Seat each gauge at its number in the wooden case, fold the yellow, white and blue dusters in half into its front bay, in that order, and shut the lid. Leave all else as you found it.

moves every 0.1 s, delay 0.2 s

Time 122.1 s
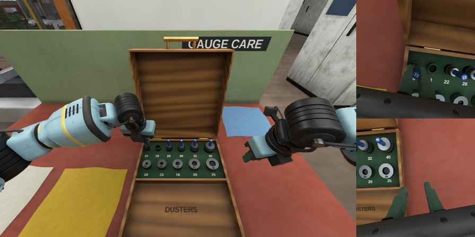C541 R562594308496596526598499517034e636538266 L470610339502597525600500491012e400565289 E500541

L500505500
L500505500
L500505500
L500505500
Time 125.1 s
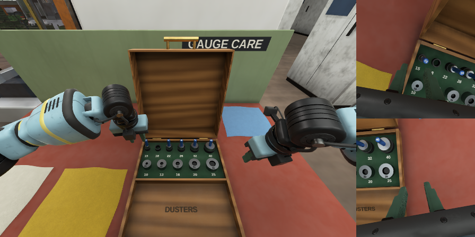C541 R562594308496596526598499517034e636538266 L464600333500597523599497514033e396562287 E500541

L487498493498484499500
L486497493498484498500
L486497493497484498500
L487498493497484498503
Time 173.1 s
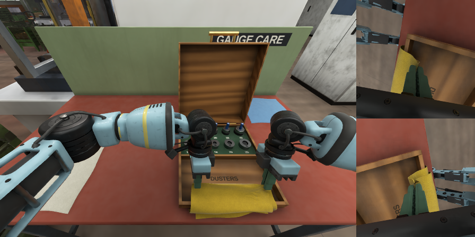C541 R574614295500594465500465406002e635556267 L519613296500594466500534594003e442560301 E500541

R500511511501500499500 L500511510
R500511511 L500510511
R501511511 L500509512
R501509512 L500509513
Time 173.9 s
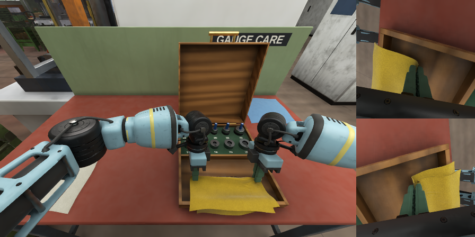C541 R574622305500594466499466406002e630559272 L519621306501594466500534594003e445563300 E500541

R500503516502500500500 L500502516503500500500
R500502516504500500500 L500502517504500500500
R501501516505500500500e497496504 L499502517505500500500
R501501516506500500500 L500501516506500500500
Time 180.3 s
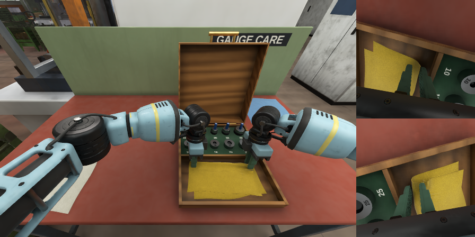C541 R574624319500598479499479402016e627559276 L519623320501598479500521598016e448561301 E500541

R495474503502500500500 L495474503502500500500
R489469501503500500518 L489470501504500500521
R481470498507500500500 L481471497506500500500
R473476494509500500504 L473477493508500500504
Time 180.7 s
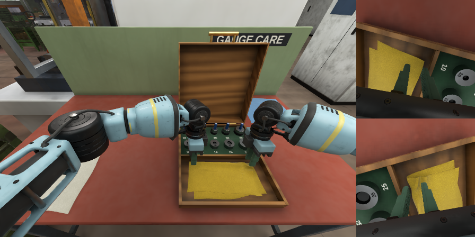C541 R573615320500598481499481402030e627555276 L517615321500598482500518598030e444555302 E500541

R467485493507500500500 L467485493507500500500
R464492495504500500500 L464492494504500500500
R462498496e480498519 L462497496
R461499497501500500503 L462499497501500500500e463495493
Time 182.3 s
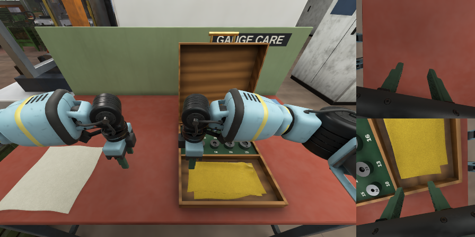C541 R510606313500600497499497400048e584554301 L454606314500600497500503600049e383548279 E500541

R464500497 L464500497e477496474
R468500497 L468500497501500500503
R476500498501500501500 L476500498
R484499499 L484499499
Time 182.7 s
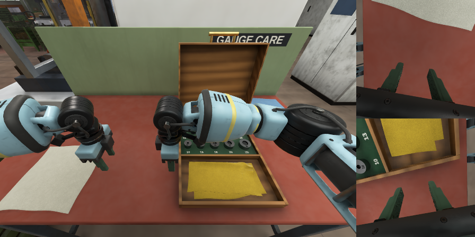C541 R494606312501600498499498400051e569554302 L438606312501600500500500600050e373547267 E500541

R492500499501499500500 L492500499
hold
R500500500500500500500
R501500500
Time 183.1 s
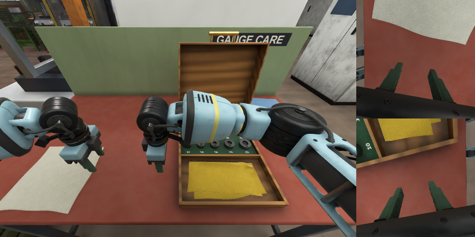C541 R488606311501600500500500400051e565554302 L432606311501600500500500600052e370547264 E500541

hold
hold
E507498
E529492
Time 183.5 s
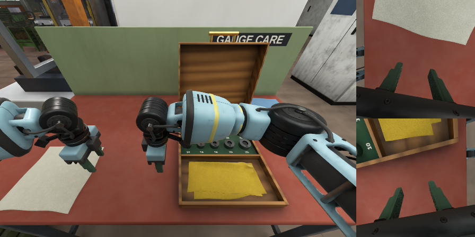C541 R488606311500600500500500400051e565554302 L432606311501600500500500600052e371547264 E500541

E562484
E596476
E621471
E631468
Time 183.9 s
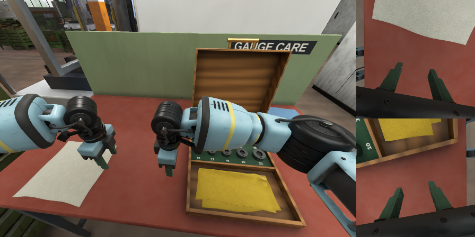C538 R506607312500600500479500402051e579555287 L451607324501600500521500598052e381549291 E512538

E626469
E606474
E574482
hold
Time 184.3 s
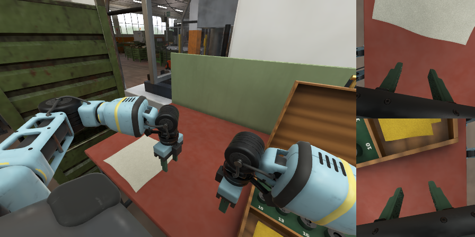C530 R549610298500600499431500427051e599558239 L508610337500600500568500573052e431551344 E544531

hold
hold
hold
hold
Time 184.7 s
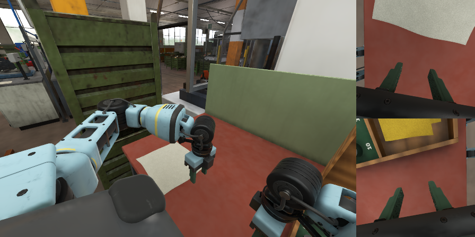C528 R558611291500600499422500438051e599559226 L523611335500600500578500563052e448552353 E552529

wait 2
E492502
E470507
E437515
E404524
E379530
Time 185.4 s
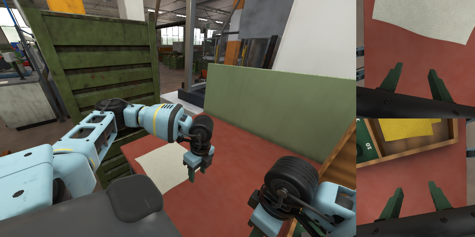C529 R556611293500600499424500435051e599558229 L519610336500600500576500565052e443552351 E549529

E369532
E374531
E394526
E426518
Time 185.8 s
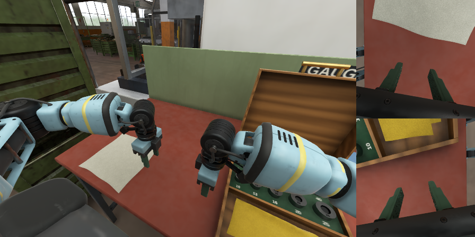C536 R515608311500600500468500405051e585555279 L462608329501600500532500595052e388549304 E519537

hold
hold
hold
hold
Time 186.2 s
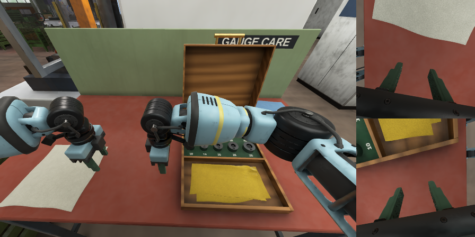C541 R490606311500600500498500400051e566554301 L433606313501600500501500600052e371547266 E501541

hold
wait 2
B500501502
B501506507
B502512514
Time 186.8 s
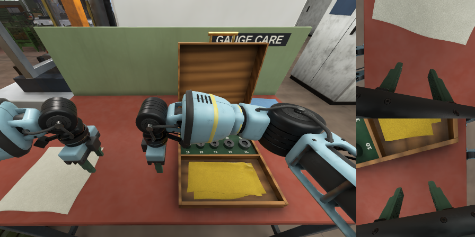C541 R488606311500600500500500400051e565554303 L432606311501600500500500600052e370547264 E500541

B503519522
B504524529
B505529534
B505532538
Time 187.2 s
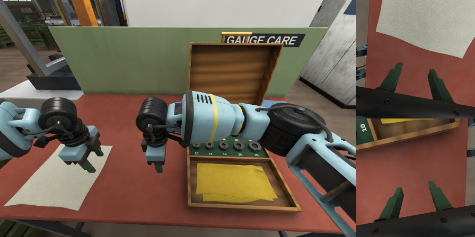C541 R488606311500600500500500400051e564554303 L432606311500600500500500600052e370547263 E500541

B505534540
R499500500 B505534542
B505534541
B505532539
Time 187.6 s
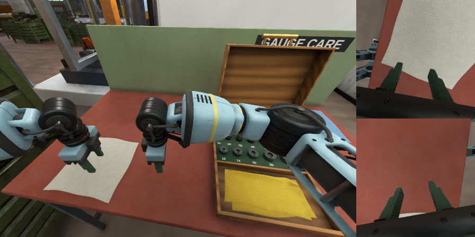C541 R488606311500600500500500400051e565554302 L432606311501600500500500600052e371547263 E500541

B505530536
B504526531
B503521525
B502515518
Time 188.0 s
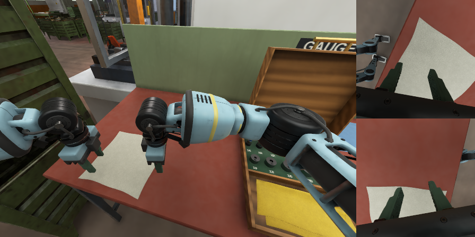C541 R488606311501600500500500400051e565554302 L432606311501600500500500600052e371547263 E500541

B502508511
hold
hold
hold
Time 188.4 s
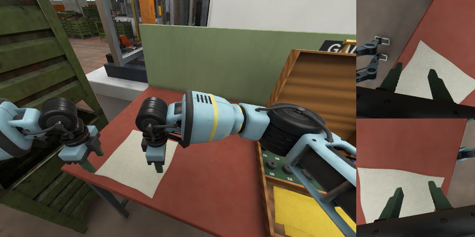C541 R488606311501600500500500400051e565554303 L432606311501600500500500600052e371547264 E500541

hold
hold
hold
hold
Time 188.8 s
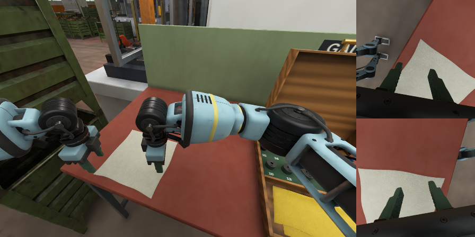C541 R488606311500600500500500400051e565554303 L432606311501600500500500600052e371547264 E500541

R500503503500502500500 L501503507500502500500
R500506506500505500500 L502507516500505500500
R499510509500508500500 L504511525500508500500
R499513512500510500500 L505513532500510500500
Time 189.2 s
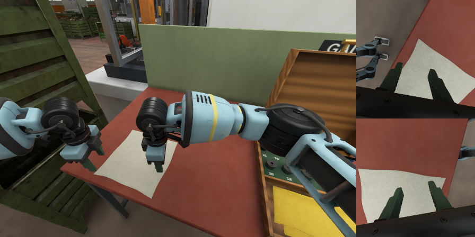C541 R488607312500600500497500400051e564554303 L432607315501600500503500600052e372548266 E500541

R500514513500511500500 L505514535500511501500
R500514512501511500500 L505514535501511501500
R499514511501511500500 L506515534501512500500
R499515510500511500500 L505516533501511500500
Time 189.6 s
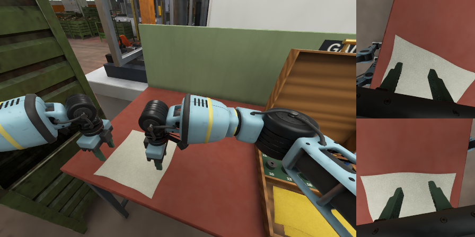C541 R487613317500600500481500402051e563557302 L434613329500600500519500598052e379551275 E500541

R500520509500508500500 L503519525501508500500
R500524507500504500500 L502522515500505500500e512506510
R500520503 L501519507
R500513501 L500513502
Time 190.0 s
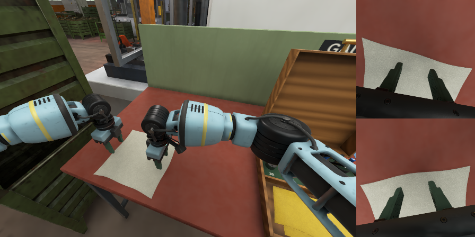C541 R487622321501600499469500405051e561562301 L436621340500600499532501595052e387554282 E500541

R500508500 L500507500
L500503500
hold
R500500500
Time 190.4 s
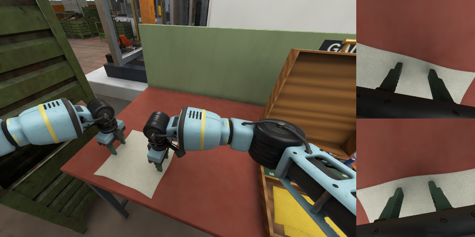C541 R487626322500600500469500405051e561564301 L436625341500600500532500595052e388556282 E500541

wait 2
R500502500 L500502499
R500505500 L500505500
R500508500 L500508500
R500508501 L500509500
R500507500 L500508500
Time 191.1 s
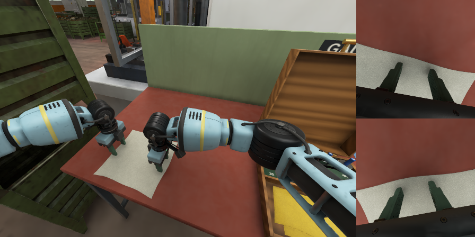C541 R487627322500600500469500405051e561565301 L436627341500600500532500595052e388557282 E500541

R500507500 L500507500500500500497
R500506500
R500505500500501500500 L500506500
R500504500 L500505500
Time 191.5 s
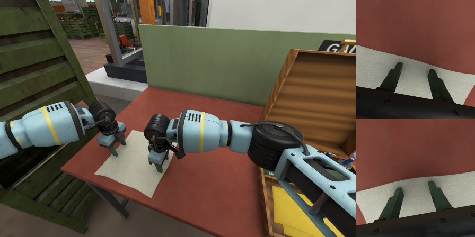C541 R487628322500600500469500405051e561565301 L436628341500600500532500595050e388557283 E500541

hold
hold
R500504500500500500496 L500505500500500500497
hold
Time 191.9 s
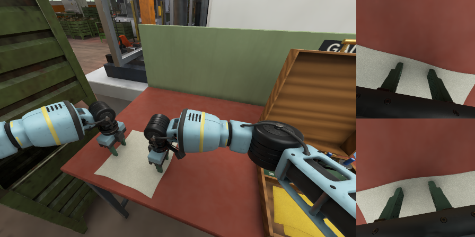C541 R487628322500600500469500405051e561565301 L436628341500600500532500595050e388557283 E500541

L500504500
R500503501
R500503501500500500494 L500504500500500500494
hold
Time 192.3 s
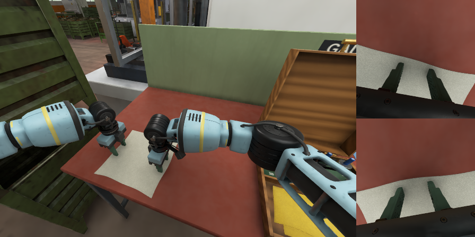C541 R487628322500600500469500405048e561565301 L436628341500600500532500595048e388557283 E500541

R500504501
hold
R500504501500500500494 L500504500499500499494
hold
hold
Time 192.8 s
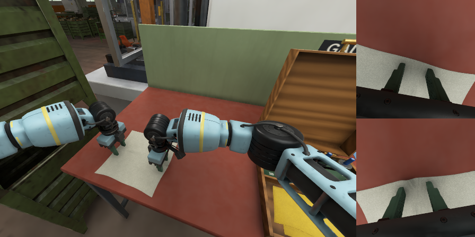C541 R487628322500600500469500405037e561565301 L436628341500600500531500595037e388557283 E500541

hold
R500503501500500500494 L499505500500500500495
hold
L499505500500500500497
R500504500
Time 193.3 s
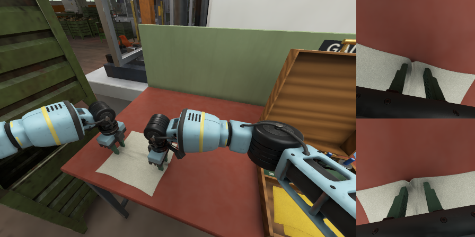C541 R487628322500600500469500405032e560565301 L436628341500600500531500595032e388557283 E500541

R500504500500501500494 L499504500499500500496
hold
R500504501500500500500 L500505501500500500497
hold
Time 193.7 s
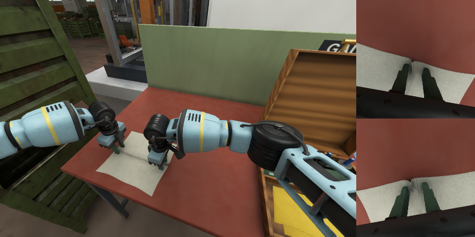C541 R487628322500600500468500405027e560565301 L436628341500600500531500595027e388557283 E500541

R501504501500500500495 L499504500500500500496
hold
R501504501500500500497 L499505500
hold
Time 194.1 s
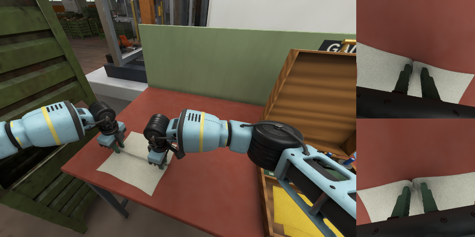C541 R487628322500600500469500405022e561565301 L436628341500600500531500595021e388557283 E500541

R500504500500500500496 L499504500499500500494
hold
hold
L500505500
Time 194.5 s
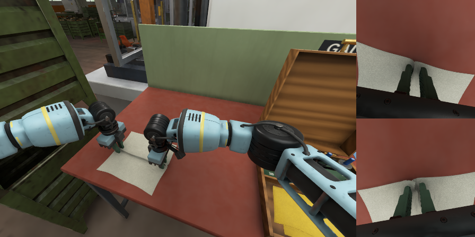C541 R487628322500600500469500405017e561565301 L436628341500600500531500595016e388557283 E500541

R500504500500500500494 L500505500500500500495
hold
hold
hold
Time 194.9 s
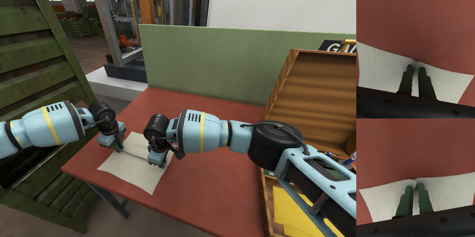C541 R487628322500600500469500405012e561565301 L436628341500600500531500595012e388557283 E500541

R501504501500500500496 L499504500500500500496
hold
L499505501500500500497
hold
L500504502
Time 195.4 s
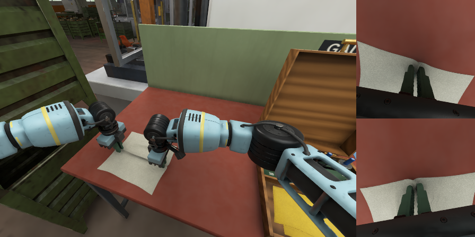C541 R487628322500600501469501405008e561565301 L436628341500600500531500595003e388557283 E500541

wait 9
R501505500
hold
R501504500
L500505502
hold
L500504502
hold
R501505500
hold
R501504500
hold
hold
hold
hold
hold
hold
hold
R501505500
hold
hold
R501504500
hold
hold
hold
hold
hold
hold
R501505500
hold
R501504500
hold
hold
hold
hold
hold
hold
R501505500
hold
R501504500
hold
hold
hold
hold
hold
hold
hold
L500503502
R501503500 L500502502
R501502500 L500501502
R501501500 L500500502
R501500500 L500499501
R501499500 L500498501
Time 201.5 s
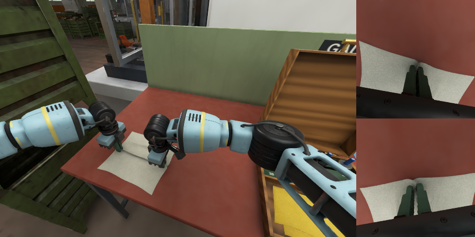C541 R487628322500600501469501405008e561565301 L436627341500600500531500595002e388557282 E500541

R500497500499500500500 L500497501
R500494500499501500495 L500494500499501500500
R500487500498501501500 L500487500498501500500
R500479500498500501500 L500480500498500501500
